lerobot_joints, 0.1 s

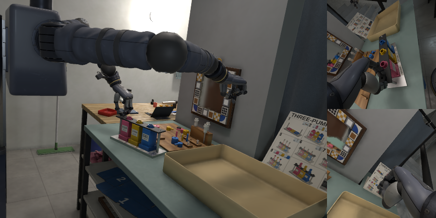R joints 94 62 -98 96 41 -40 61, 688 -331 296, 43 1 -90, 90 -1 43, 0, tips 21 44 80, 18 47 124, 6 44 75, -10 40 66, -22 39 60. L joints 111 45 -139 125 47 -23 52, 432 120 131, 0 0 -100, -60 80 0, 17, tips 16 -30 124, 24 -62 125, 6 -63 125, -10 -43 56, -22 -42 51. Torso joints 787. Base. Camera -91 -1023 456, 54 81 -22, 84 -53 12
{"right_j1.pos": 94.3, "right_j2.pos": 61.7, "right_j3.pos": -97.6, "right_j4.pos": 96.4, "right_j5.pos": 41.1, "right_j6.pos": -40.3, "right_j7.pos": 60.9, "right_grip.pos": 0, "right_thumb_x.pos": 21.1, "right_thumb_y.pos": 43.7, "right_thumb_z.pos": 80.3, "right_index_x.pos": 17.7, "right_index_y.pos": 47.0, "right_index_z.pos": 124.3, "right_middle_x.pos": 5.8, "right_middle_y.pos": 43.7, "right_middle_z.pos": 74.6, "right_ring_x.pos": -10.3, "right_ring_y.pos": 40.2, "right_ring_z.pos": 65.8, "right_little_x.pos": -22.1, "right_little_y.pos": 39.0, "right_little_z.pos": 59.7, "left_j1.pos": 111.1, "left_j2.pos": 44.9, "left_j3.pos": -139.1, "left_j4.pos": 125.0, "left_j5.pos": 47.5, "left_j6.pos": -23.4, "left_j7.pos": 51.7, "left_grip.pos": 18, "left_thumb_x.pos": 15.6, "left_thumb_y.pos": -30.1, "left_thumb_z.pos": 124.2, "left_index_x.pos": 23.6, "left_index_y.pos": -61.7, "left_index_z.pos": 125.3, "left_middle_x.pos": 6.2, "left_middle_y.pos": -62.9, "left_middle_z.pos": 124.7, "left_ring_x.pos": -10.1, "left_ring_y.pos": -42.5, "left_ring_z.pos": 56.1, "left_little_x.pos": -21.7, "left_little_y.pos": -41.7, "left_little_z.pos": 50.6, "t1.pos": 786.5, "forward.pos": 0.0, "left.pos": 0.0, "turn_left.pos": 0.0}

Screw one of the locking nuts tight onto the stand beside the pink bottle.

{"right_j1.pos": 94.3, "right_j2.pos": 61.7, "right_j3.pos": -97.6, "right_j4.pos": 96.3, "right_j5.pos": 41.1, "right_j6.pos": -40.3, "right_j7.pos": 60.9, "right_grip.pos": 0, "right_thumb_x.pos": 21.1, "right_thumb_y.pos": 43.9, "right_thumb_z.pos": 80.0, "right_index_x.pos": 17.5, "right_index_y.pos": 47.7, "right_index_z.pos": 124.8, "right_middle_x.pos": 5.8, "right_middle_y.pos": 43.7, "right_middle_z.pos": 74.6, "right_ring_x.pos": -10.3, "right_ring_y.pos": 40.2, "right_ring_z.pos": 65.7, "right_little_x.pos": -22.5, "right_little_y.pos": 38.3, "right_little_z.pos": 60.0, "left_j1.pos": 110.2, "left_j2.pos": 45.4, "left_j3.pos": -137.8, "left_j4.pos": 125.4, "left_j5.pos": 46.5, "left_j6.pos": -25.2, "left_j7.pos": 53.3, "left_grip.pos": 4, "left_thumb_x.pos": 15.6, "left_thumb_y.pos": -31.0, "left_thumb_z.pos": 123.6, "left_index_x.pos": 23.6, "left_index_y.pos": -61.2, "left_index_z.pos": 124.8, "left_middle_x.pos": 6.2, "left_middle_y.pos": -62.8, "left_middle_z.pos": 124.2, "left_ring_x.pos": -10.2, "left_ring_y.pos": -41.8, "left_ring_z.pos": 55.9, "left_little_x.pos": -21.1, "left_little_y.pos": -41.3, "left_little_z.pos": 50.9, "t1.pos": 786.5, "forward.pos": -0.1, "left.pos": 0.0, "turn_left.pos": 0.0}
